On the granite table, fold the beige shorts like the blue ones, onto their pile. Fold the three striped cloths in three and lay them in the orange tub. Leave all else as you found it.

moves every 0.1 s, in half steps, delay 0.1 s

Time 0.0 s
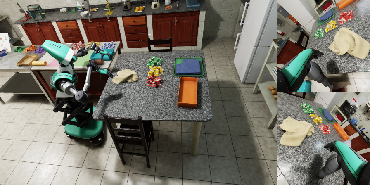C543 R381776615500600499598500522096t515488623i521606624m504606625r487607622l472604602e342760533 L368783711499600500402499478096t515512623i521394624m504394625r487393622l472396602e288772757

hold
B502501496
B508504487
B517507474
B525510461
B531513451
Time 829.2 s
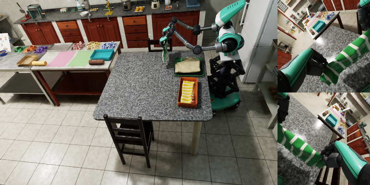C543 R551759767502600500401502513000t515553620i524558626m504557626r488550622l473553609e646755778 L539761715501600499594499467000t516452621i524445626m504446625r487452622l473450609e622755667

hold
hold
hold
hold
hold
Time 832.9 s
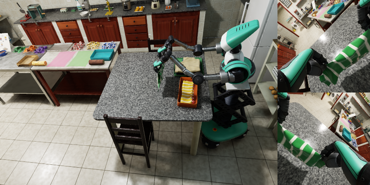C543 R528759651502600500401502514000t515553620i524558626m504557626r488550622l473553609e622755660 L515761599501600499594499465000t516452621i524445626m504446625r487452622l473450609e596755550

B499541499
B499534499
B500528499
B500521500
B500515500
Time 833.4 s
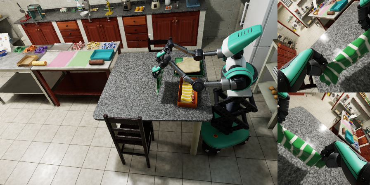C543 R524759632502600501401502515000t515553620i524558626m504557626r488550622l473553609e618755641 L511761579501600499594499465000t516452621i524445626m504446625r487452622l473450609e592755530

B500508500
hold
hold
hold
hold
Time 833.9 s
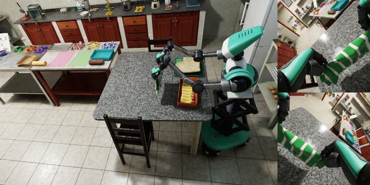C543 R523759628502600500401502515000t515553620i524558626m504557626r488550622l473553609e617755637 L510761576501600499594499465000t516452621i524445626m504446625r487452622l473450609e591755526

hold
hold
hold
hold
hold
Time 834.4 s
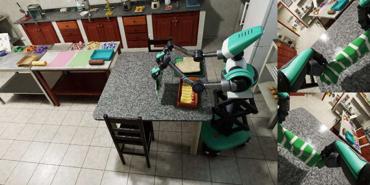C543 R523759628502600500401502515000t515553620i524558626m504557626r488550622l473553609e617755637 L510761576501600499594499465000t516452621i524445626m504446625r487452622l473450609e591755526

hold
hold
hold
hold
hold
hold
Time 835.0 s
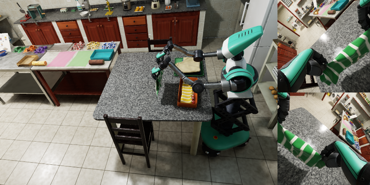C543 R523759628502600500401502515000t515553620i524558626m504557626r488550622l473553609e617755637 L510761576501600499594499465000t516452621i524445626m504446625r487452622l473450609e591755526

hold
hold
R509500499 L509500499
R520500499e507514517 L520500497e500516483
R530502498e513522530 L532502494e500522470
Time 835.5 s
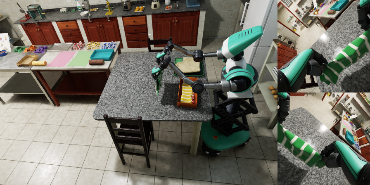C543 R524759628502600500401502515000t515553620i524558626m504557626r488550622l473553609e617755637 L511761576501600499594499465000t516452621i524445626m504446625r487452622l473450609e591756526

R537504496e516524538 L538504494500498500500e502522465
R540506495499498502500e520524539 L542508496e501524460
R542508496e521522542 L543508494e502520458
R542510496e522518540 L543510494500500500500e501518460
R541510493e521520531 L541510493e505520468
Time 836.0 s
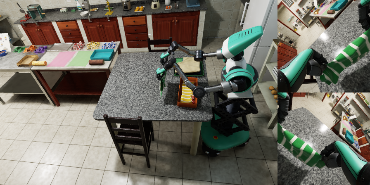C543 R533761627500600500401500514000t515553620i524558626m504557626r488550622l473553609e622761646 L521763574500600499594500466000t516452621i524445626m504446625r487452622l473450609e591762517

R541512493 L540512495
R540512495 L540512495
R539512497500500500500 L541512493502498501500
R540512495 L541514493
R540514495 L540516495
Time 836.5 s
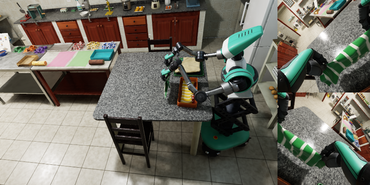C543 R544764626500600500401500514000t515553620i524558626m504557626r488550622l473553609e627767652 L531766573499600500594501467000t516452621i524445626m504446625r487452622l473450609e593768511

R540516495 L538516494
R538520494 L536518494
R536522494 L536520496
R534524495 L536524496
R531526496 L531528496
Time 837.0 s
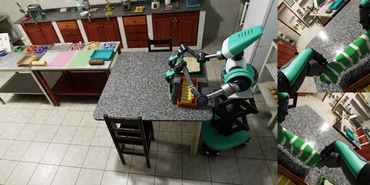C543 R554770624500600500401500514000t515553620i524558626m504557626r488550622l473553609e632774656 L541771572499600500594501467000t516452621i524445626m504446625r487452622l473450609e596775507

R526532499 L524532498
R516536502 L515536499
R501536504 L501536503
R485532505499500502500 L487534506
R473526510 L473526510
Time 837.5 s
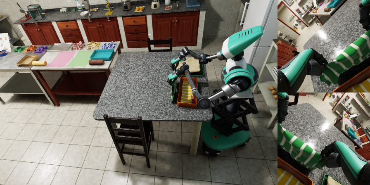C543 R557778624500600500401500514000t515553620i524558626m504557626r488550622l473553609e638781658 L545780572500600500594500467000t516452621i524445626m504446625r487452622l473450609e600781503

R466518511 L464518511499500502500
R462514510499500502500 L462512512
R462516510 L462514510501500503500
R465520509501500504500 L464518511503500503500
R467522509 L467522509502500505500
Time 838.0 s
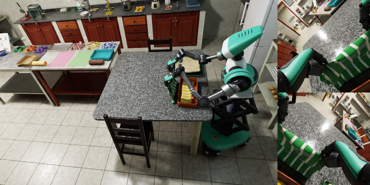C543 R548783627499600500401499514000t515553620i524558626m504557626r488550622l473553609e637781657 L535785574499600500594501467000t516452621i524445626m504446625r487452622l473450609e599781506

R469526510502500505500 L469526508
R471528509500500506500 L471528509501500504500
R474530508500500506500 L471528509502500505500
R473528510501500504500 L473528510502500505500
R471528509501500504500 L472530507502500505500
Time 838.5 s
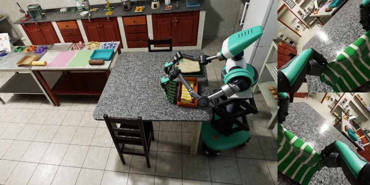C543 R540790630495600501401495513000t515553620i524558626m504557626r488550622l473553609e637782655 L527792577495600502594505467000t516452621i524445626m504446625r487452622l473450609e600782508

R472530507501500504500 L472530507502500505500
R472530507502500507500 L472530507502500505500
R472528507502500507500 L473530510502500507500
R474530508500500506500 L473530510502500507500
R474530508500500506500 L474528508502500507500
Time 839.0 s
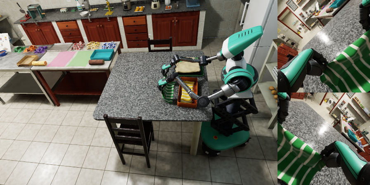C543 R533798632490600501401490513000t515553620i524558626m504557626r488550622l473553609e636783653 L520800579491600503594510466000t516452621i524445626m504447625r487452622l473450609e600783509

R474530508501500509500 L472528507502500507500
R474530508501500509500 L472530507502500507500
R474532508502500507500 L474530508504500508500
R473530510502500507500 L474530508504500508500
R473528510501502509500 L474530508504498508500
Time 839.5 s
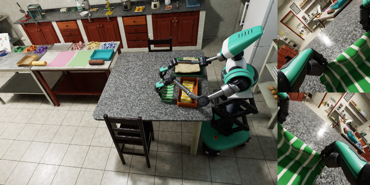C543 R525806634485599502402485513000t515553620i524558626m504556626r488550622l473553609e636784651 L513808581485599505593516466000t516452621i524445626m504447625r487452622l473450609e601784512

R474530508501502509500 L472528507502498507500
R472530507502500507500 L472528507502500507500
R471528509502500507500 L471526509504500508500
R469526508501500509500 L471528509504500508500
R470526506501500509500 L469526508503500510500
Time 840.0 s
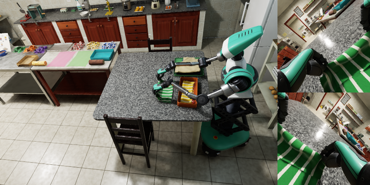C543 R518814636478598503403478513000t515552620i524558626m504556626r488550622l473553609e634784648 L505816583479598508592522467000t516452621i524445626m504447625r487452622l473450609e601783516

R469526508501500509500 L469526508503500510500
R469524510500500511500 L469526508503500510500
R469524510500500511500 L469524510503500510500
R469522510501500509500 L467522509503500510500
R467520509501500509500 L466520511504500508500
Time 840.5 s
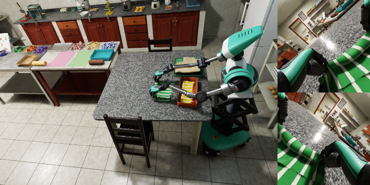C543 R509821638471596504405470513000t515552620i524558626m504556626r488550622l473553609e631783644 L496822586472595510590530468000t516452621i524445626m504447625r487452622l473450609e600781522

R467518509 L466518511502500505500
R472514507501500504500 L471514509502500505500
R479508505501500504500 L481508506
R490504505 L490504503
hold
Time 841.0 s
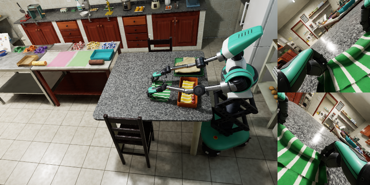C543 R502825641467594504407466512000t515552620i524558626m504556626r488550622l473553609e625777637 L489826588468594512589534468000t516452621i524445626m504447625r487452622l473450609e598772533

R500498500 L500500500
hold
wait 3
R500498500t504520488i496480492m501489495r500501500 L500498500t503476486i495520491m501509496r500499500l500499500
R498498499t502507496i496488495m501494496r500504500l500503500 L498498499t501489495i496512495m500504498r500496500l499496500
R496498499t500488503i496498499m500501499r500508500l499508500 L497498501t499508502i497500499m500496500r500494499l499490501
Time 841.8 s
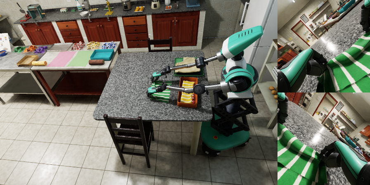C543 R502824641466594504407466512000t516552620i527557626m504556626r488551622l473553609e624776637 L489826588468594511589534468000t516452621i524445626m504447625r487452622l473449609e598770534

R496498501t499484505i494500500l500506500 L497498501t499511503i497499499r500492500l500492500
Rt500476505i497505499m501507499r500509500l500507500 L497498501t499519504i498493499m500490501r500492499l500491500
R497496501t501482504i497502499m501503500r500503500l500503500 L497496501t500513503i498497500m500496501r500494500l501497499
R497498501t500489501i499507500m500507501r500507500l500508500 Lt500510500i500492500m500494500r500491500l500493500
Rt500496500 Li500495500m500496500r500492501l500494500
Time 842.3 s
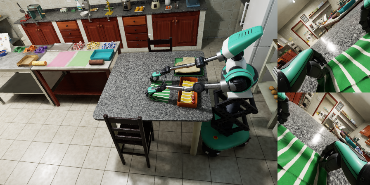C543 R500824641466594504407466512016t515530625i520561625m504561625r488561622l472562609e623774636 L488826588468594512588534468015t515469625i520439625m504439626r488441621l473438609e597767537

R498498499t500499499i501504500m500504500
Rt500501500m500501500 L500498500t500501500r500498500
R501490498t500499500i500502500m500501500r500501500l500501500 L500490500t500501500i500499500m500498500r500499500l500498500
R505480498501500498500t500498500i500503500m500502500r500503500l500502500 L501480498t500502500i500497500m500497500r500497500l500497500e494512470
R511468498m500503500l500503500 L506468494499498497500t500502500l500497500e492520450
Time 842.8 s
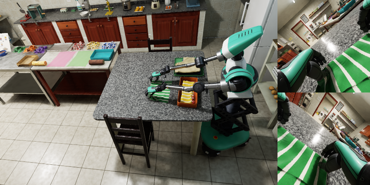C543 R500823641466594504407466512023t515528625i521566625m504566626r488566622l472568609e623773635 L488824589468594512589534468023t515472624i521435625m504434625r487434622l473432609e597767537

R517462495499502496500l500502500 L514462490498500495500t500503500i500497500m500497500r500497500l500497500
R522462493498502493500t500497500i500503500m500503500r500503500l500503500 L521460488498500493500t500503500i500497500m500497500r500497500l500497500
R524464492499500491500 L524462487497500490500t500503500
R529468491498500487500t500496500i500504500m500504500r500504500l500504500e512504526 L528468487496498488500t500504500i500497500m500497500r500497500l500497500
R534472489498502487500i500502500m500502500r500502500l500502500e510502525 L533472484496498488500i500497500r500497500l500497500
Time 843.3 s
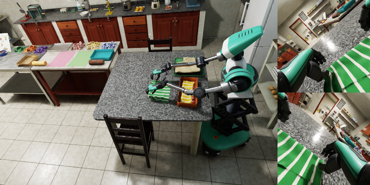C543 R505814639472596504405471513031t515524624i521570625m504570626r488571622l473572609e626777641 L492815586473596509590528468031t515476624i521430625m504430625r487429622l473427609e596772524

R536476487498502487500t500496500i500503500m500504500r500504500l500504500e512506519 L536478483496500488500t500504500i500496500m500497500r500496500l500496500
R539480486498500487500t500498500m500502500r500502500l500502500 L536478483496500488500m500497500
R540488489496502486500t500496500i500503500m500503500r500503500l500504500 L538488482496498486500t500503500i500497500m500497500r500497500l500497500
R539492486496502486500t500498500l500502500 L540492484496498486500m500497500
R541498487497502484500t500498500i500502500m500502500r500502500l500502500 L540498484495498485500
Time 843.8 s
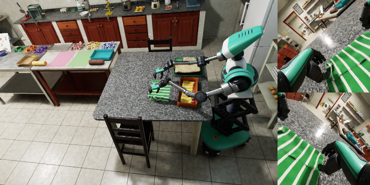C543 R515809636483599503403483516040t515520624i521574625m504574626r488575622l473577609e630779646 L502811581484599506594517469041t515481624i521425625m504425625r487424622l473423609e596775516

R541498487497502484500t500498500i500502500l500501500 L540500482495496485500t500501500i500499500r500499500l500499500
R540500489497504484500i500501500 L540500482495496485500
R540502489499504485500 L540500484495498485500
R535502491498502487500 L532502488496498488500
R525502494499502491500 L522504491497498490500
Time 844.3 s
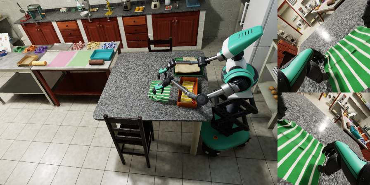C543 R526810633496600501402496518044t515517624i521576625m504576626r488576622l473578609e632782648 L513811577496600501596504471043t514482624i521424625m504424626r487423622l473421609e597777510

L513502494
R503500497499500497500
hold
hold
hold
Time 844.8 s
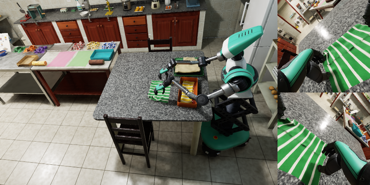C543 R529810632500600500402500519044t515517624i521576625m504576626r488576622l473578609e633782648 L515812576499600500596501472043t514482624i521424625m504424626r487423622l473421609e598778509

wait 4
R500502500 L500504500
R500508500t500501500m500499500l500499500 L501512503m500501500r500501500l500501500
R499514502i500499500 L501520503i500501500
R499518504501500503500t500502500r500499500 L501524503i500500501
R499522504t501505500i500498500m500498500 L502528501t501495500i500503500m500501500r500501500l500501500
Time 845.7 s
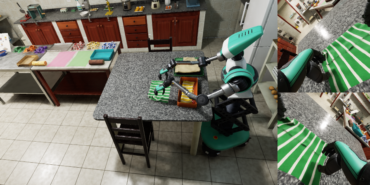C543 R528812632499600500402499519042t515518624i521576625m504575626r488576622l473578609e633782648 L515814577499600500596501471043t514482624i521424625m504425625r487424622l473422609e598779509

R499524504t500502500m500499500r500498500l500499500 L503528503502500501500t501499501i500502500m500502500r500502500
R499522504t500504499i500498500m500498499 L501528503t501496500i500504499l500501500
R497524503t500499500i500501500m500499500l500498500 L501526503t500501500i500501500l500502500
R497526503499498502500t500499500i500499500l500499500 L501528503
R497526503 L501528503t500501500
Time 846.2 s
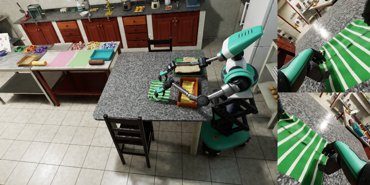C543 R528818633498600501402498519037t515522624i521574625m504573625r488574622l473576609e634784648 L516822577499600501596501472037t515479624i521427625m504427625r487426622l473424609e600781510

R499526504i500499500 L499526502
R497526501 L495522502e499498504
R495524502 L490518503
R493520502 L484510503
R493514502 L483504505
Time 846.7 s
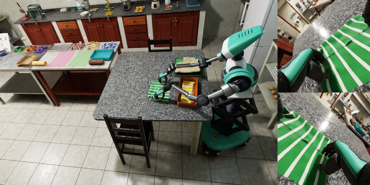C543 R527825634498600500402498518038t515520624i521573625m504573626r488574622l473576609e635786647 L514828578499600501596501471038t515480624i521427626m504427625r487426622l473424609e600782511

R496508501 L486502504
L492500504
R500500500
L498498499500500500500
hold
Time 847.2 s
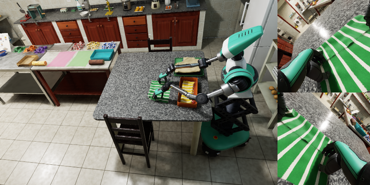C543 R526827634498600500402498518038t515520624i521573625m504573626r488574622l473576609e634785646 L512828579499600501596501471038t515480624i521427626m504427625r487426622l473424609e599780514

hold
L507498498
R504498499500502500500 L515498495
R507500498 L517500493
R507502498 L514504496
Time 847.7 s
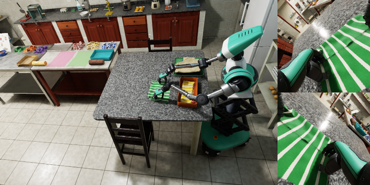C543 R526827634498600500402498519038t515520624i521573625m504573626r488574622l473576609e634786646 L513828578499600501596501471038t515480624i521427626m504427625r487426622l473424609e599781513

L509504499
hold
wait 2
R503502499 L501500498
R502506501 L501504498
R502508501503500499500 L500508500
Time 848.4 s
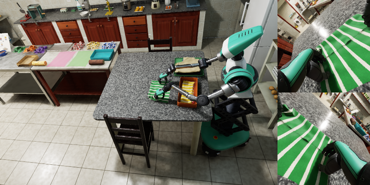C543 R527827634498600500402498519038t515520624i521573625m504573626r488574622l473576609e635786646 L515829578499600501596501471038t515480624i521427626m504427625r487426622l473424609e600782511

R500508500 L500508500
R501508498 L502508501
R500510500 L501508498
R500512500m500501499 L500510500
hold
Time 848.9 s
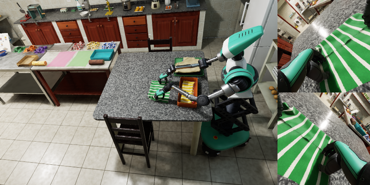C543 R527828634498600501402498519038t514520624i521573625m504573626r488574622l473576609e635786646 L515830578499600501596501471038t515479624i521427626m504427625r487426622l473424609e600783512

Rm500501500 L500512500498502499500
hold
Lt500501501
Rt502500501
Lm501500500
hold
Rt502499501
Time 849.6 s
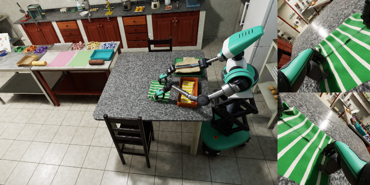C543 R527828634498600501402498519038t514521624i521573625m504574625r488574622l473576609e635786645 L515830578499600500596501470037t515479625i521427626m504427625r487426622l473424609e600783512

R499512502498500499500t502496500i500502500m500502500r500502500l500502500 L496512499500498500500t500504500i500498500m500498500r500498500l500497500
R497512501 L496510499t501505500
R495512502497500501500t502493500i500504500m500504500r500504500l500504500 L494510500t501507500i500496500m499496500r500496500l500496500
R496510501t502493500 L494508500t501507500
R496510501t502492500i500504500m500506500r500504500l500504500 L494508500t501508500i500495500m500495500r500496500l500497500
R496510501t502492500i500503500 L496508501t500509500i500495500m500495500r500497500l500497500
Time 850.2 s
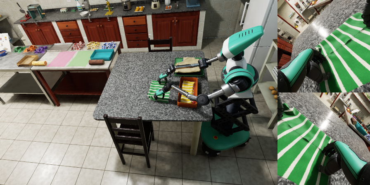C543 R526828634498600500402498519044t515517624i521577625m504576625r488578622l473580609e634786645 L514830578499600500596501471044t515483624i521424625m504424625r487423622l473420609e600782513

R493510502t503491500i500504500m500507500r500504500l500504500 L496510501t500509501i500494500m500494500r500496500l500496500
Rt503491500i500504500m500507500 L495510502t500510501i500493500m500494500r500497500l500496500
R496510501t502490500i500505500m500507500r500504500l500504500 L495510502t500509500m500495500r500496500l500496500
R496510501t502491500i500504500m500507500r500503500l500503500 L496510501t501509500r500496500
R496510501501500498500t501491500i500504500m500507500r500504500l500504500 L496510499t501509499i500497500m500497500r500495500l500498500
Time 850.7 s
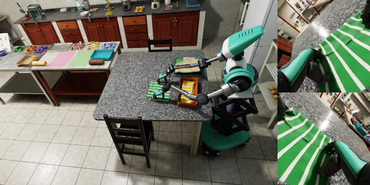C543 R525828634498600500402498519059t516510624i521582625m504584625r487583622l473585609e633785644 L513830578499600500596501471061t514492625i521416625m504416625r487418622l473414609e599781514

R496510501t501492501i500503500m500506501r500503500 L496508501i500498500l500498500
R496510501t500491500i500505500m500507501r500505500l500502500 L496508501t501508499i500496500m500495500r500496500
R495510502i500506500m500507501l500502499 L494508500m500494500l500497499
R495510502t500491499i500506500m500509500r500505500l500504499 L494508500t501508499i500495500m500492500r500496500l500495498
R495510502i500503500m500510500 L495508502i500497500m500493501
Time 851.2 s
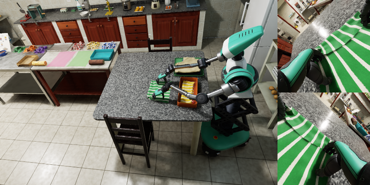C543 R523828634498600500402498519072t516502624i521588625m504588625r487589622l473589609e632784643 L511830578499600500596501471072t515499624i521412626m504412625r487411622l473411609e599780516

R496510501t499496500 L495508502
R497510501t499499500i500499500m500504501r500499500l499502499 Lt500502500m500494500l499497499
Rt499508501i500496500m500498501r500494500l500496501 L498510499t500498501m500497500l499498500
Rt500518501i500492501m500494501 Lt500489502i500503500m500502500r500505500l499503501
Rt501527500i500488500m500492500 Lt500480501i500508500m500505500
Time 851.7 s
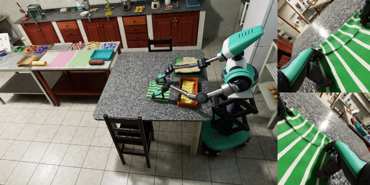C543 R522828634498600500402498519079t515498624i521590625m504593625r487590622l473589609e631783643 L511830579498600500596502471081t515504623i521409626m504407625r487409622l473408608e599780516

Rt501523500m500492500r500497500l499501499 Lt501472500i500512500m500508500
Rt501513499m500494499r500495500l499499499 Lt501477500i500509500m500507500r500503500l500502500
Rt500509498i500493499m500491499r500490500l499494499 Lt501484499i500508500m500508500r500507500l500506500
Rt500508498i500492499m500490499r500488500l499492498 Lt501487498i500509499m500510499r500511500l500511500
Rt500504499i500494499m500493500r500490500l499493498 L498512499500500500500t500493498m500509499r500511500l500511500
